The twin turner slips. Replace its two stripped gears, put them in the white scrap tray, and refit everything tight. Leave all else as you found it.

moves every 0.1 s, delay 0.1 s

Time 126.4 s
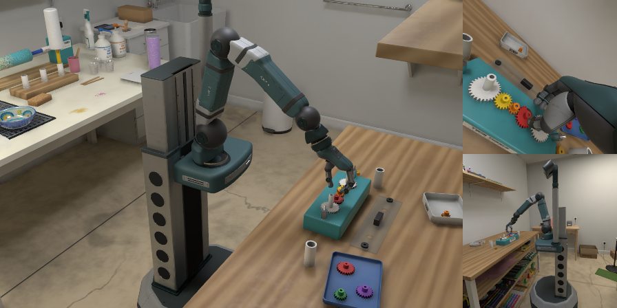C529 R587703569500600499582499442027t515526624i524568625m507568625e500605627

R500518500
R500512500i500496500m500495500
R500506500t500504500i500496500m500495500
Rt500504500i500496500m500495500
Ri500496500m500495500
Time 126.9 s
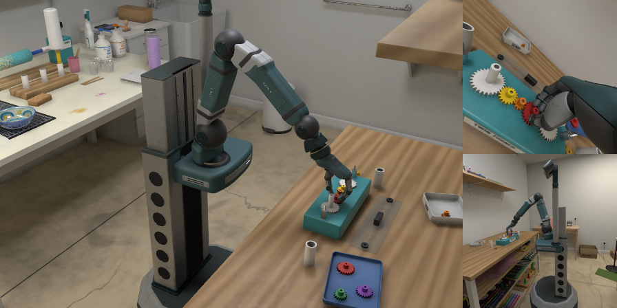C529 R587710569500600500582500442015t515531624i524562625m507561625e503606624

Rt500504500i500495500m500495500
Rt500504500i500495500m500497500
R499495500t500499500i500495500m499500500
R499490500t500503499i500499499m500498499
R500487500t501508498i499497499m499495498
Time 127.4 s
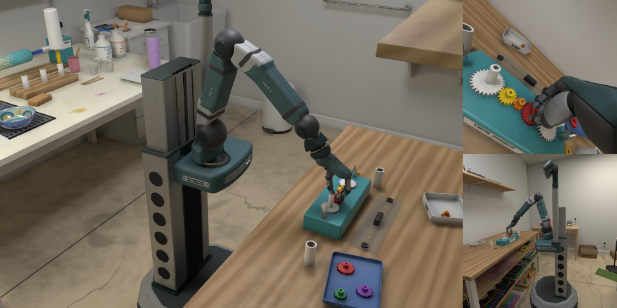C529 R587709569500600500582500442009t515534625i524558626m507558626e503606625

R500489500t501512496i499496498m500493497
R500493500t501512496i499495498m499494497
Rt499500501i500497500m500498501
Ri501499501m500499502
Ri501499501
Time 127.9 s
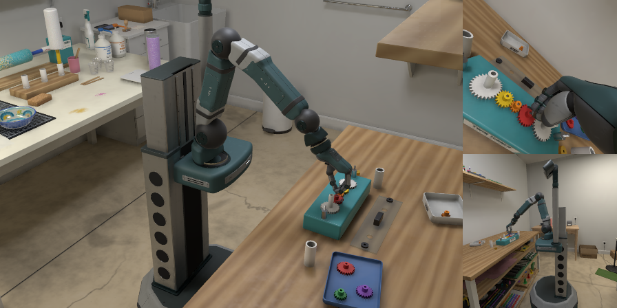C529 R587705569500600499582500442000t516542623i523553625m506552624e500605626

Rt500491501i500506501m500510501
R500497499t500486500i500515500m500517500
R501494499t500487500
R501492500
R500493500
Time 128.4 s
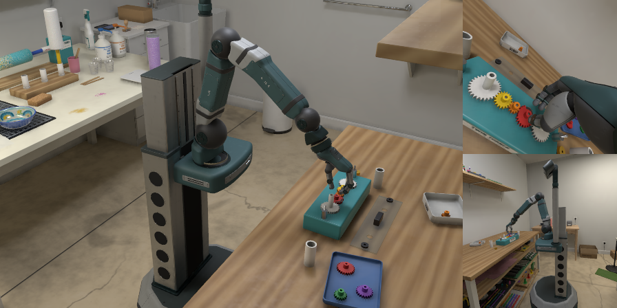C529 R587703569500600499582500442020t515529624i524564625m506565625e500605626

hold
hold
R500499500
R500499500
R500500500
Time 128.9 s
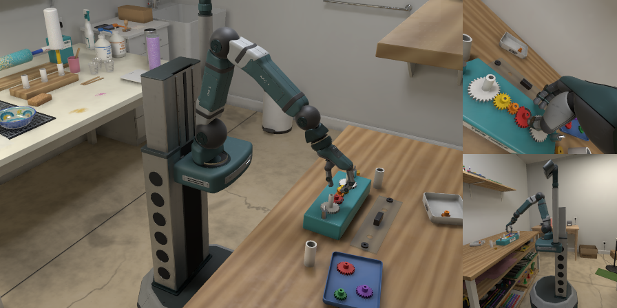C529 R587701569500600500582500442027t515526624i524568625m506568625e499605627

R500504500
R500508500
R500514501
R500518501t500504500i500496500m500495500
R500516501
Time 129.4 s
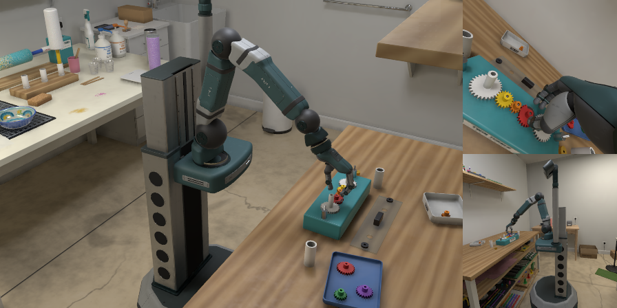C529 R587705569500600500582500442027t515526624i524568625m506568625e501605626

R500511500i500496500m500495500
R500506500t500503500i500496500m500495500
Rt500503500i500496500m500495500
Ri500496500m500495500
Rt500503500i500496500m500495500
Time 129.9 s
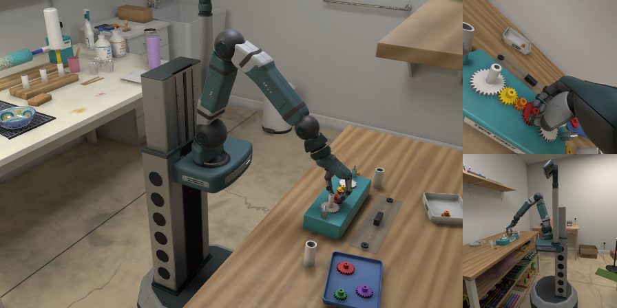C529 R588710569500600500582500442014t515531624i524561625m506560625e503606624

Rt500503500i500496500m500495500
R500499500t500503500i500495500m500499499
R500495500t500503500i500495500m500500499
R499490500t500499500i500495500
R499488500t500503499i499499499m500496499
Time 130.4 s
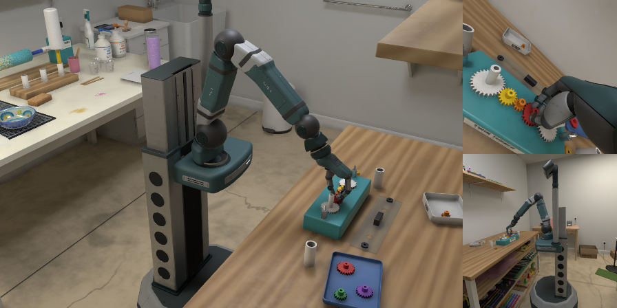C529 R588709569500600500582500442008t515534624i525556626m506558625e503606625

R500488500t501507498i499498499m500494499
R501492500t500507498i499499499m500495499
Rt500506498i499498499m500497499
Rt499499501i500498500m500499501
Rt499499502i500497501m500498501
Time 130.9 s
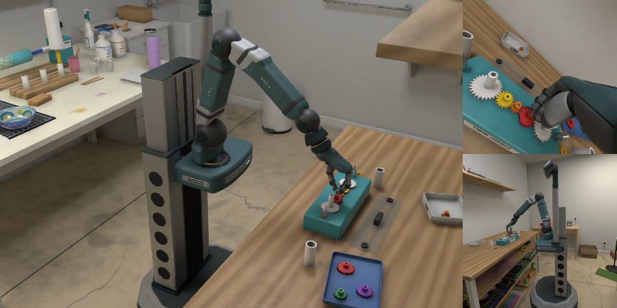C529 R588704569500600500582500442000t516541622i523553624m506552624e501605626

Ri501498501
Rt500494501i500504500m500509500
Rt500489500i500517500m500516500
Ri500516500
R500501500t500493500i500510500
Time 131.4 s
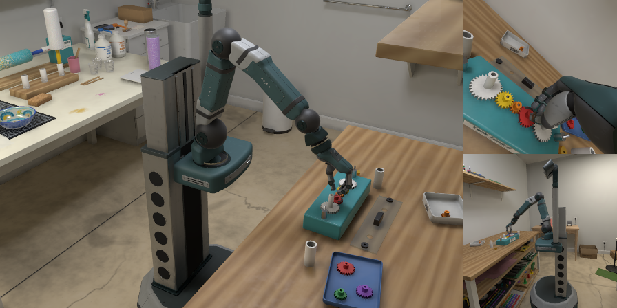C529 R588704569500600500582500442013t515532624i524560625m506561625e501605626

R500502500i500503500
R499503500
R499503500
R500504500
R500506500
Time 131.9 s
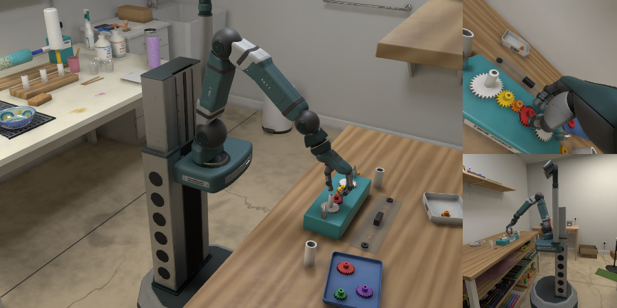C529 R587706569500600500582500442024t515527624i524566625m506567625e501605626

R500508500
R500509500t500506500i500495500m500496500
R499508500
R499506500i500494500m500495500
R500503500t500505500i500494500m500495500
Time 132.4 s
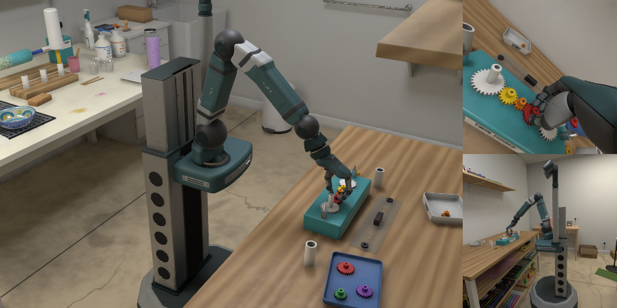C529 R587710569500600500582500442016t515532624i524562626m506563625e503606625

Rt500504500i500494500m500495500
Rt500504500i500494500m500495500
Rt500499500i500499500m500495500
Rt500506498i499496499m500498499
R499497500t501513495i498494497m500496497
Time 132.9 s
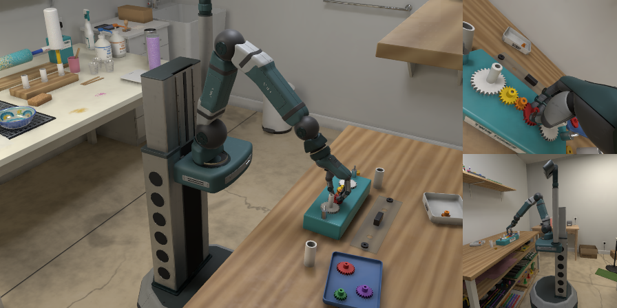C529 R587710569500600500582499442008t515534625i524557626m506558626e503606624

R499494500t501515495i498493497m500496497
R500492500t501512496
R500491500m500495498
R500491500
R500492500
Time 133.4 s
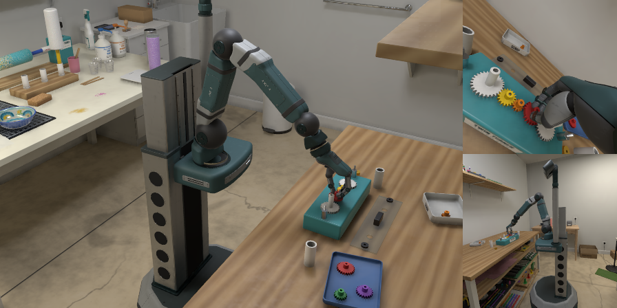C529 R587707569500600500582500442006t515537624i524557626m506558625e502606625

R500495499
hold
R500499500
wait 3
R502495500
R506491501500499500500
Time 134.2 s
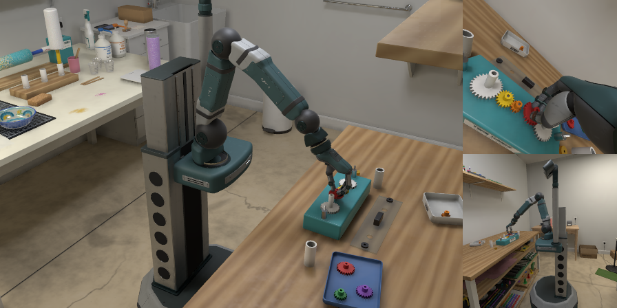C529 R587705569500600500582500442006t515537624i524557626m506558625e501605626

R519489502500497500500
R534491503500495500500
R548496505500494500500
R555499506500493500500i499493497
R559501507500493500500
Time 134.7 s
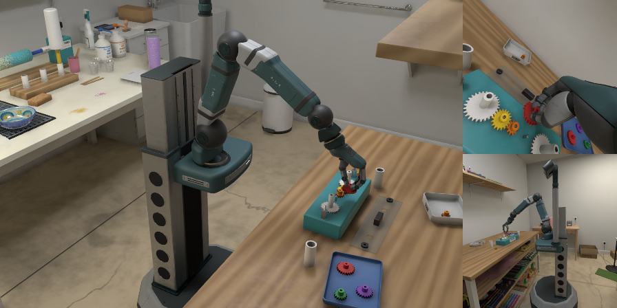C529 R600701570500600500585500448006t515537624i524557626m506558625e507607623

R560503508500493499500t501513495i499492497m499494497
R560504508500494499500t501515495i498492497m499493497
R560503508500494499500t501516494i498491497
R560503507500495499500
R560503507500495499500
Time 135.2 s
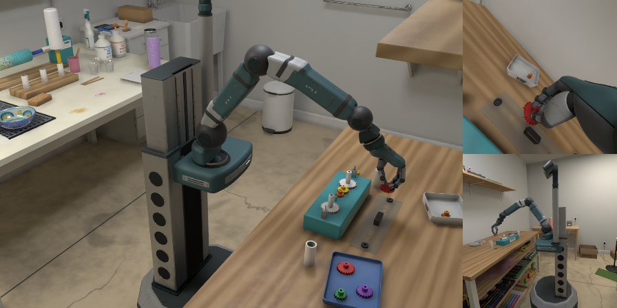C529 R631702573499600500591501458004t515538624i524557625m506558625e529617616

R560504508500495499500
R559505507500496498500
R557509507500496498500
R554514506499496499500
R545524505500497499500
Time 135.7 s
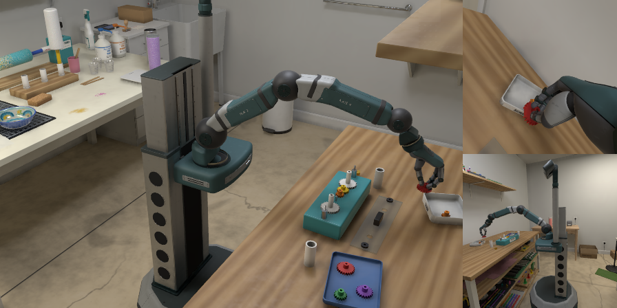C529 R659704576500600500594500465004t515538623i524556625m506558625e552639612

R534532504500498499500
R521533503
R511530501t501514495m500492496
R504522500t500509498i498494498m500495498
R501515500t500507498i499495498m500496498
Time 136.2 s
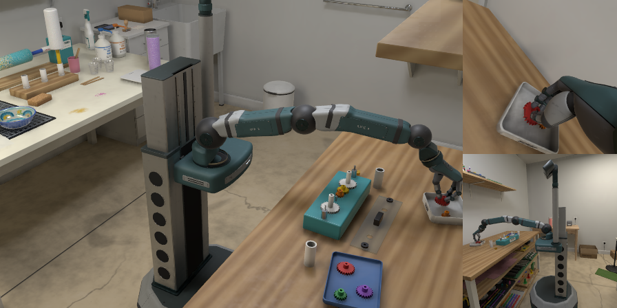C529 R678719578500600500595500469004t515538623i524556625m506558625e565665611

R500507500t500503499i500498499m500499499
Rt500500499i500501500m500501500
Rt500498499i500504500m500503500
Rt500496499i500505500m500505500
Rt500492500i500509500m500508500
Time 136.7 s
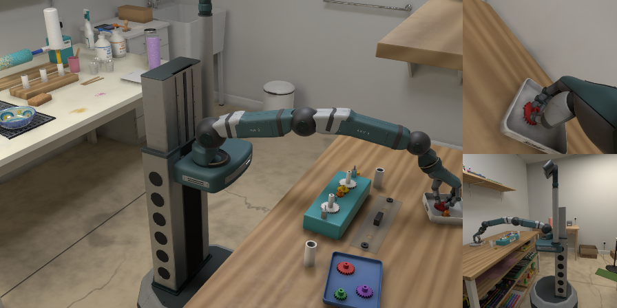C529 R678723578501600500595499469008t515536624i524558625m506560625e565666611

Rt500493501m500506501
Ri499504500m501503500
Rm501500500
hold
hold
R500494500
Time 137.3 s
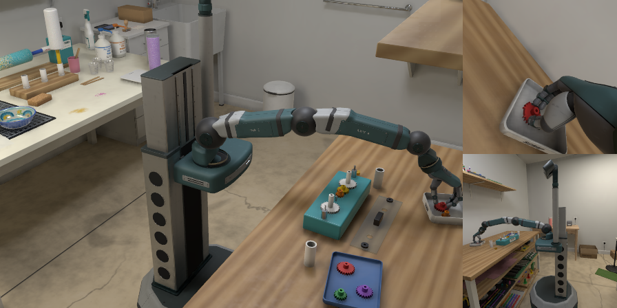C529 R678723578501600500595499469023t515528624i524566625m507566625e565666611

R500487500
R500480500
R498478499
R490481492500501500500
R480487484500503500500t500498500i500502500m500502500
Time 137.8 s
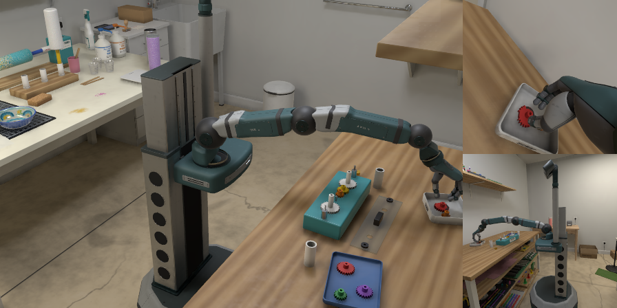C529 R678716578501600500595499469023t515528624i524566625m507566625e565665611

R468491476500505500500
R460495469500506500500
R454498464500508500500
R452500462500508500500
R452501462500508501500
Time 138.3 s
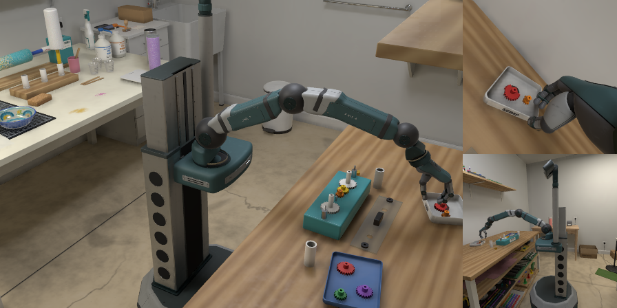C529 R661712565501600500592499460027t515526624i524568625m507568625e553643607

R452502461500509501500
R451502461500509501500
R451501461500509501500
R452501461500509501500
R452501461500510501500
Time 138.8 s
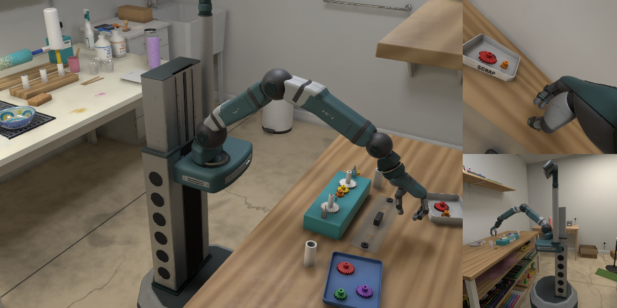C529 R635713545501600499584499446027t515526624i524568625m507568625e539630603

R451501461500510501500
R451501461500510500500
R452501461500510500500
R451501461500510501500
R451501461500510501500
